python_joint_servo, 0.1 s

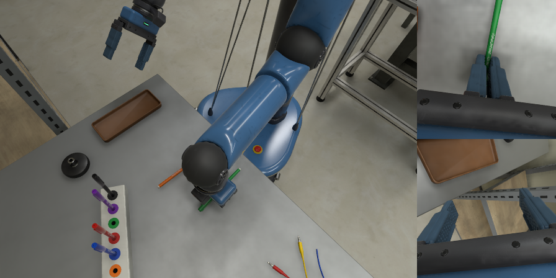R joints -19 -12 115 0 -53 104, 506 -69 107, 72 25 -64, 67 -4 74, 94. L joints 17 20 73 -1 -104 -6, 502 350 14, -17 -4 -98, -20 98 0, 9. Torso joints 732. Camera 644 517 651, -29 -40 -87, -82 58 0
right.servo_j([-0.330, -0.208, 2.011, 0.003, -0.930, 1.823])
right.gripper.move(0.094)
left.servo_j([0.302, 0.357, 1.282, -0.015, -1.813, -0.105])
left.gripper.move(0.009)
torso.move(0.732)

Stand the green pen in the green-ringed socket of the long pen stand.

left.gripper.move(0.000)
